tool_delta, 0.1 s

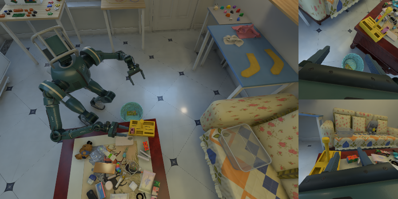R -139 1043 356, 98 13 -14, -8 -33 -94, 56. L -63 1027 826, 43 70 -56, -79 0 -61, 110. Base. Camera 1738, 3 85 52, 100 -3 0

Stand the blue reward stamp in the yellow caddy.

R522512493514524473503 L500500500 B500500500
